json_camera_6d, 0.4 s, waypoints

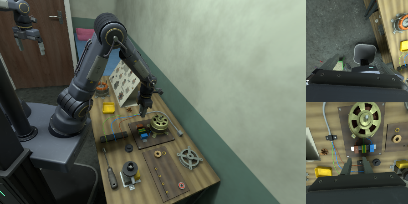R -63 61 920, -18 77 61, 40 62 -67, 32. L -694 -295 894, -18 77 61, 98 20 4, 110. Base. Camera 780, 18 -77 -61
{"right": {"position": [-0.063, 0.061, 0.920], "rotation": [0.899, -0.120, 0.421, 0.398, 0.622, -0.674], "gripper": 0.032}, "left": {"position": [-0.694, -0.295, 0.894], "rotation": [0.092, -0.603, 0.793, 0.980, 0.196, 0.036], "gripper": 0.110}, "base": [0.000, 0.000, 0.000]}

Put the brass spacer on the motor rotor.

{"right": {"position": [0.036, 0.147, 0.853], "rotation": [0.899, -0.119, 0.421, 0.399, 0.622, -0.674], "gripper": 0.032}, "left": {"position": [-0.694, -0.295, 0.894], "rotation": [0.092, -0.602, 0.793, 0.980, 0.196, 0.036], "gripper": 0.110}, "base": [0.000, 0.000, 0.000]}
